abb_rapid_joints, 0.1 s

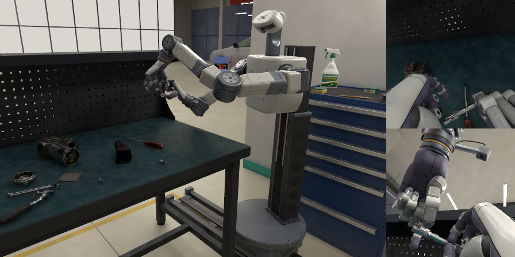R joints 46 21 -67 107 -71 -90 90, 608 -105 1056, 96 -28 -7, 0 -26 97, 0, tips 18 37 106, 19 52 108, 7 45 63, -10 43 56, -22 42 51. L joints 86 5 -56 71 60 -94 33, 621 -56 1061, -14 0 -99, -89 43 13, 42, tips 15 -11 118, 15 -91 122, 6 -44 69, -10 -41 61, -22 -40 55. Torso joints 618. Base. Camera 912 1242 1283, -32 -90 -30, -94 34 0
T_ROB_R: MoveAbsJ [46.0,21.4,-66.6,107.4,-71.0,-90.0,90.3], vmax, fine, tool0;
T_ROB_R: g_MoveTo 0.0;
T_ROB_R: Set_thumb [18.2,37.3,106.3];
T_ROB_R: Set_index [19.2,52.5,107.7];
T_ROB_R: Set_middle [6.6,44.7,63.1];
T_ROB_R: Set_ring [-10.5,42.9,56.2];
T_ROB_R: Set_little [-22.1,41.9,50.8];
T_ROB_L: MoveAbsJ [86.5,4.8,-55.7,71.4,59.6,-93.9,32.5], vmax, fine, tool0;
T_ROB_L: g_MoveTo 41.6;
T_ROB_L: Set_thumb [15.5,-11.0,118.1];
T_ROB_L: Set_index [15.4,-91.1,122.4];
T_ROB_L: Set_middle [6.5,-44.1,68.7];
T_ROB_L: Set_ring [-9.9,-40.9,61.3];
T_ROB_L: Set_little [-21.5,-39.7,55.2];
Set_torso [618.1];
Set_base [0.0,0.0,0.0];

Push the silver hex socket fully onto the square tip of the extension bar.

T_ROB_R: Set_thumb [20.3,51.4,98.3];
T_ROB_R: Set_index [22.4,37.6,96.0];
T_ROB_R: Set_middle [6.6,44.7,63.0];
T_ROB_R: Set_ring [-10.7,43.2,56.1];
T_ROB_R: Set_little [-21.7,41.9,50.8];
T_ROB_L: MoveAbsJ [88.0,4.2,-55.1,69.7,60.2,-94.6,31.7], vmax, fine, tool0;
T_ROB_L: g_MoveTo 67.2;
T_ROB_L: Set_thumb [15.7,9.0,123.6];
T_ROB_L: Set_index [15.2,-102.6,124.3];
T_ROB_L: Set_middle [6.5,-43.8,73.3];
T_ROB_L: Set_ring [-10.0,-41.1,62.9];
T_ROB_L: Set_little [-20.9,-39.3,56.6];
Set_base [-0.1,0.2,0.0];
